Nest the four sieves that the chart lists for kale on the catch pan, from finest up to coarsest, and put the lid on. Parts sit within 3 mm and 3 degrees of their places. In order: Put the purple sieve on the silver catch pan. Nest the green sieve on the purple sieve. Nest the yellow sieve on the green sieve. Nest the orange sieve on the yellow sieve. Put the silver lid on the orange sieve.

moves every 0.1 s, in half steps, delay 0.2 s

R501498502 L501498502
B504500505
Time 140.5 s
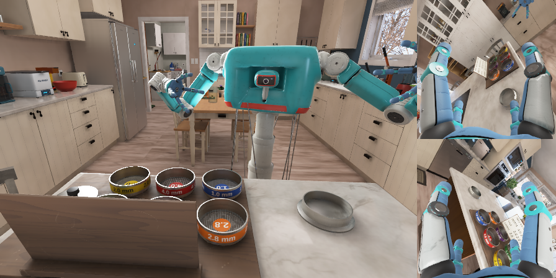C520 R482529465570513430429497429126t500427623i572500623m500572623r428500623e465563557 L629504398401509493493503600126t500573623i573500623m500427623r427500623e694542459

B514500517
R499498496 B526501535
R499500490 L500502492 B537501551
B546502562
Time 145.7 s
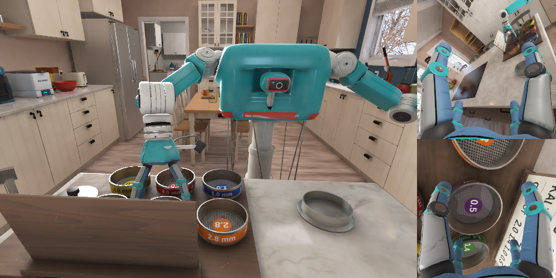C520 R476566347505595469441478423126t500427623i572500623m500572623r428500623e455528432 L660504384409509460460503591126t500573623i573500623m500427623r427500623e701542464

R500494502
hold
hold
hold
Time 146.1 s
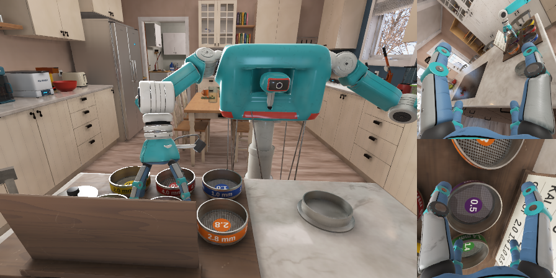C520 R476566347505595469441478423126t500427623i572500623m500572623r428500623e455528432 L660504384409509460460503591126t500573623i573500623m500427623r427500623e701542464

R496508508500502500500
R491522514
R493540512
R496550506
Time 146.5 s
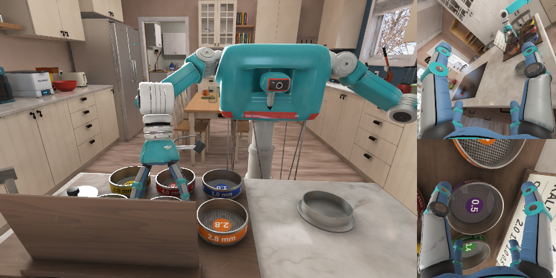C520 R475568348504595469440478423126t500427623i572500623m500572623r428500623e454528433 L660504384409509460460503591126t500573623i573500623m500427623r427500623e701542464

R500546502
R502532500
R502516502
R500502502
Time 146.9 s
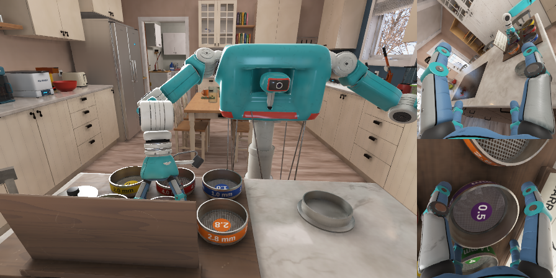C520 R475577349504595469440478423126t500427623i572500623m500572623r428500623e454533435 L660504384409509460460503591126t500573623i573500623m500427623r427500623e701542464

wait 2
Rt500508500i492500500m500492500r508500500
Rt500512500i488500500m500488500r512500500
Rt500511500i489500500m500489500r511500500
Rt500509499i491500499m500491499r509500499
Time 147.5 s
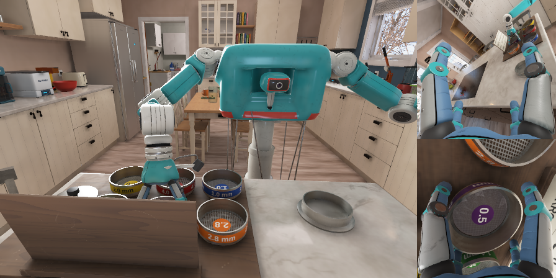C520 R475579349504595469440478423123t500432624i568500624m500568624r432500624e455534436 L660504384409509460460503591126t500573623i573500623m500427623r427500623e701542464

Rt500499501i498500501m500498501r502500501
Rt500502502i492500502m500492502r509500502
Rt500507503i487500503m500486503r514500503
Rm500487503
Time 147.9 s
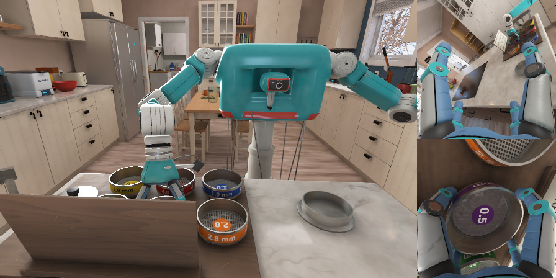C520 R475579349504595469440478423113t500437623i563500623m500563623r437500623e455534436 L660504384409509460460503591126t500573623i573500623m500427623r427500623e701542464

R500488502m500488502
R500468502
R508444502
R524426505
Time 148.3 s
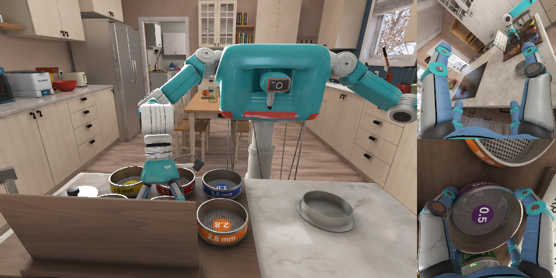C520 R475577349504595469440478423111t500437624i562500624m500562624r438500624e454533435 L660504384409509460460503591126t500573623i573500623m500427623r427500623e701542464

R552432508
R582458512
R601480515
R609492517502500500500
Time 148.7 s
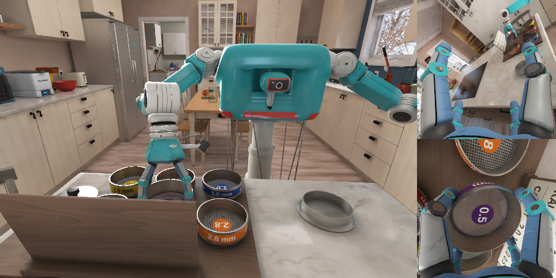C520 R482564350504595469440477423111t500437625i562500624m500561624r438500624e456530432 L659504384409509460460503591126t500573623i573500623m500427623r427500623e701542464

R609496517
R607496517
R607498517
R609498517e557502479
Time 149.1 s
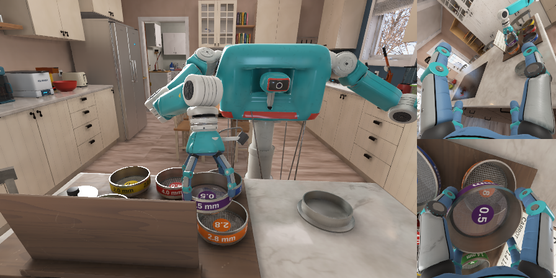C520 R503563353504595469440478423111t500437625i562500624m500561624r438500624e464532429 L660504384409509460460503591126t500573623i573500623m500427623r427500623e701542464

R607498517
R607496517i487499502r513499502
R607498517i487499502r513499502
R605498517t500506501i487499502r513499502
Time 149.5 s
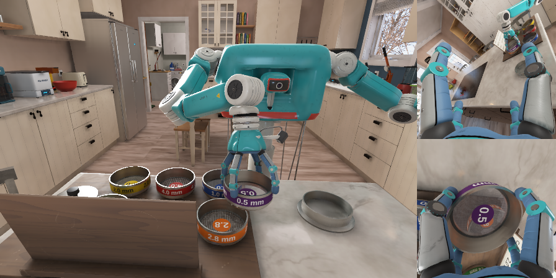C520 R529563357504595469440478423111t500437625i562500624m500561624r438500624e481533423 L660504384409509460460503591126t500573623i573500623m500427623r427500623e701542464

R605502517i487498502r513498502
R607506517i487498502r513498502
R601508517i487498502r513498502
R593510514i487498502r513498502
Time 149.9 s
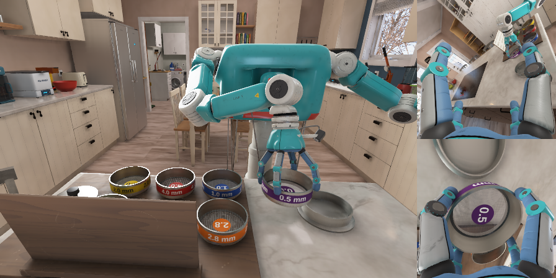C520 R550564360504595469440478423111t500437624i562500624m500561624r438500624e494532421 L660504384409509460460503591126t500573623i573500623m500427623r427500623e701542464

R578510512i487498502r513498502
R560508511i487498502r513498502
R540504508i487498502r513498502e530488501
R516500505i487498502r513498502
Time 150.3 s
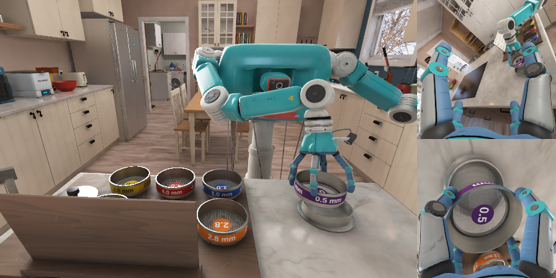C520 R572567363504595469440478423111t500437624i562500624m500561624r438500624e513529421 L660504384409509460460503591126t500573623i573500623m500427623r427500623e701542464

Ri487498502r513498502
Ri487498502r513498502
Ri487498502r513498502
R500504500i487497502r513497502
